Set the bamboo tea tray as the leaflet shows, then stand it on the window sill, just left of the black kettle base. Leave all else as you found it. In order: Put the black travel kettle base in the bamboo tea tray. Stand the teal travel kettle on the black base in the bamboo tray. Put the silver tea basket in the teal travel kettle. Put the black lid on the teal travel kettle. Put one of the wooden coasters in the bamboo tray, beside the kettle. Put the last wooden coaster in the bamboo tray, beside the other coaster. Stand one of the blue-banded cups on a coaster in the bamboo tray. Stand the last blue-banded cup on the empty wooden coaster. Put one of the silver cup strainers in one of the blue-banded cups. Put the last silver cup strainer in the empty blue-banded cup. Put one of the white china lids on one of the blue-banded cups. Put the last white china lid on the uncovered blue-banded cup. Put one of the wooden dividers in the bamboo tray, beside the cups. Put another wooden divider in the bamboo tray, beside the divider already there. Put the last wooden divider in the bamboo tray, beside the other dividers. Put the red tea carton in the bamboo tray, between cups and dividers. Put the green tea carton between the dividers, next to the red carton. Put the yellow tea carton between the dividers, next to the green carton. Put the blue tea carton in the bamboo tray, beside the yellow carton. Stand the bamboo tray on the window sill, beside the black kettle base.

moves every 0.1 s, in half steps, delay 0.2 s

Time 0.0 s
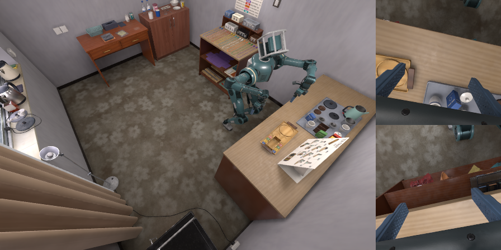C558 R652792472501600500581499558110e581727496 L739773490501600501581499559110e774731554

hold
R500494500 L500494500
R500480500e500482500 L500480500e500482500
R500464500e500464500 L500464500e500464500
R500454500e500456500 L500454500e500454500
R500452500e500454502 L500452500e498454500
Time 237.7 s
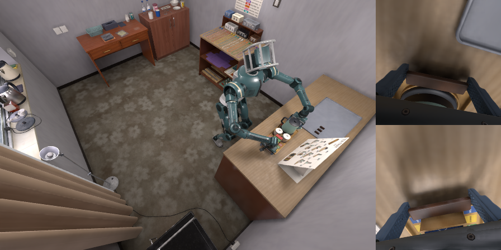C558 R665820386517597515438499578100e585762406 L744821450482597486563500422100e751762532

R498410502e497462490 L502410502
R495410505500502500500e495458491 L499410504500502498500
R490412512 L493412509
R479420523500502500500 L485418520500502500500
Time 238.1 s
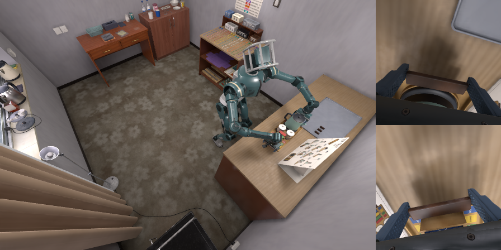C558 R664802386518597515438499579100e583754404 L744803449482597486562500422100e753755532

R469430537500502500500 L477426534500502500500e509468523
R459444550500502500500 L467440549500502500500e509476537
R452454560500502500500 L458452559500502500500e509482545
R450462562 L455460563e507486548
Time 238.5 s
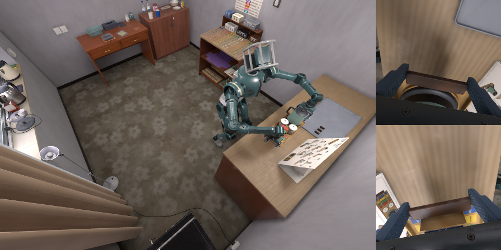C558 R660786393518597514439500579100e577749403 L740787454483598486561499421100e754749537

R450466562 L455464563e505488548
R448468562 L455466563500502502500e502490542
R450468560502502500500 L456466561e502486542
R453470555 L460468556e502486540
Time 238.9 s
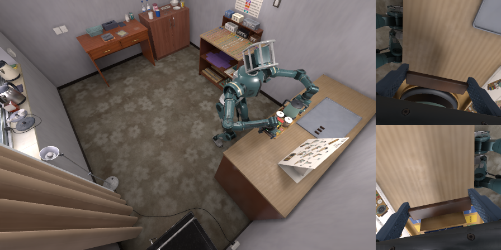C558 R650778406519597514440500580100e566746405 L730779468483598486561499421100e756747547

R457472549500502502500e461486512 L465472552500502500500e501488536
R464476542e467484511 L470476545e500490530
R469480535e477484509 L475478538e499488520
R475486526502502502500e489492506 L482482529502502500500e498492516
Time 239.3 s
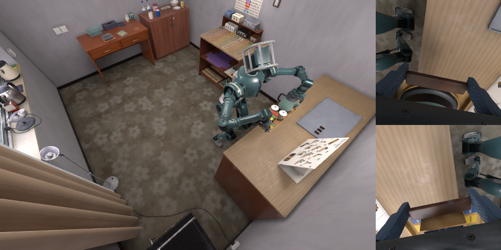C558 R641772418519597514440501580100e558744408 L721773479483597486560499420100e756744554

R481488519e487496506 L487486522e499494504
R487492510e492494503 L494492515e499494508
L501494506500502500500
hold
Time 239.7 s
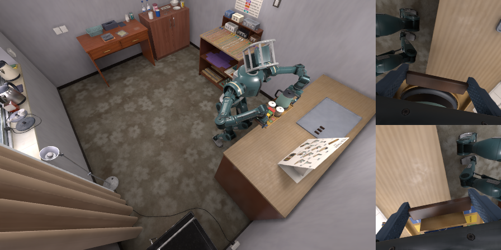C558 R636770424519597514440500580100e555743409 L717771484482597486560500420100e755743557

L502496502
R495498497 B499500500
B495498498
B487495493
